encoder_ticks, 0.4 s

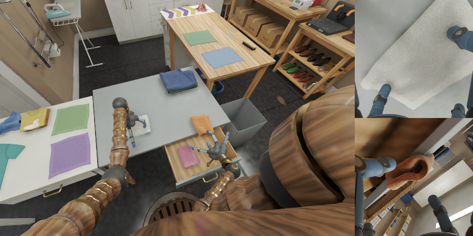R joints 75 -32 -8 103 72 -61 -102, 454 -383 834, 94 0 -35, 35 1 94, 91, tips 0 -55 179, 146 0 158, 0 55 179, -146 0 158. L joints -19 26 11 69 -5 -94 -86, 713 102 832, 0 0 -100, 9 100 0, 150, tips 0 85 179, 144 0 160, 0 -85 179, -144 0 160. Torso joints 533. Base. Head -20 56. Camera 102 -24 1766, 52 -19 -83, -34 -94 0
2899,1678,1951,3216,2865,1350,887,91,0,-55,179,146,0,158,0,55,179,-146,0,158,1828,2341,2170,2835,1995,976,1071,150,0,85,179,144,0,160,0,-85,179,-144,0,160,533,0,0,2048,1821,2685

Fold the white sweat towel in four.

2902,1695,1946,3160,2914,1357,831,91,0,-55,179,146,0,157,0,56,179,-146,0,158,1831,2341,2168,2811,1995,999,1072,150,0,85,179,146,0,157,0,-85,179,-146,0,157,533,0,0,2048,1823,2685
